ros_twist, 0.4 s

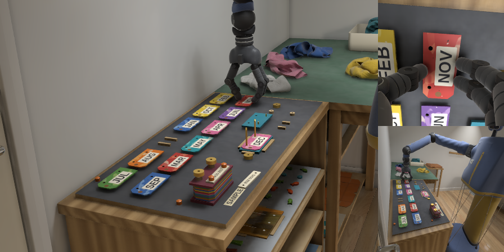R 788 -386 42, -3 -1 -100, -98 -21 3, 39, tips 0 -32 177, 15 30 178, -15 30 178. Base. Camera -189 1099 617, 60 -72 -36, -78 -62 -6

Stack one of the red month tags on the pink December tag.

twist: {linear: {x: 0.000, y: 0.000, z: 0.000}, angular: {x: 0.00, y: 0.00, z: 0.00}}
gripper: {position: 0.032}
thumb: {thumb_x: 0.000, thumb_y: 0.015, thumb_z: 0.001}
index: {index_x: 0.000, index_y: -0.009, index_z: 0.000}
middle: {middle_x: 0.000, middle_y: -0.009, middle_z: 0.000}
cmd_vel: {linear: {x: 0.000, y: 0.000}, angular: {z: 0.000}}
